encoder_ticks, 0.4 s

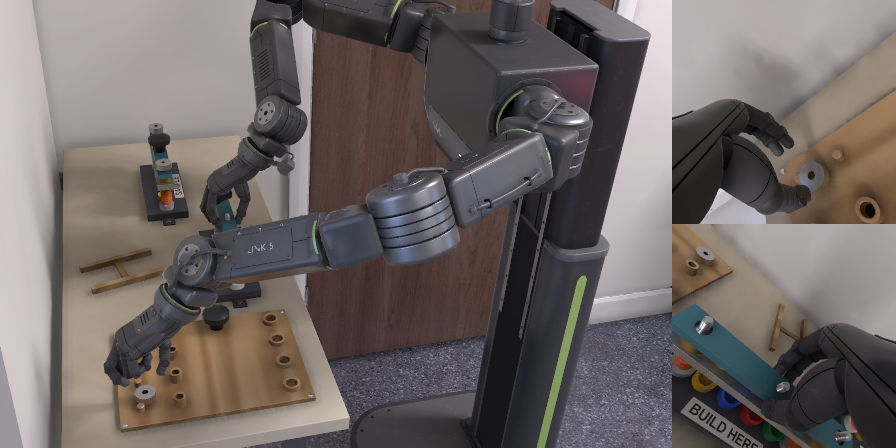R joints 104 33 -124 120 -134 64 -76, 491 -91 91, 0 0 -100, 100 0 0, 21, tips 13 23 104, 20 57 105, 6 57 105, -8 36 47, -18 35 43. L joints 93 35 -119 75 62 -42 67, 664 229 55, 0 1 -100, -100 -9 0, 38, tips 12 -14 104, 20 -64 106, 6 -65 105, -8 -33 55, -18 -33 49. Torso joints 705. Base. Camera 666 1125 856, -25 -81 -53, -96 27 4
3232,2424,643,3415,522,2780,1178,21,13,23,104,20,57,105,6,57,105,-8,36,47,-18,35,43,3104,2450,691,2906,2749,1574,2806,38,12,-14,104,20,-64,106,6,-65,105,-8,-33,55,-18,-33,49,705,0,0,2048

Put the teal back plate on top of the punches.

3250,2430,649,3424,544,2784,1167,26,13,21,104,20,59,105,6,59,105,-8,35,47,-18,35,43,3049,2432,694,2865,2708,1606,2832,27,12,-20,104,20,-58,106,6,-60,105,-8,-34,55,-18,-33,50,706,0,0,2048
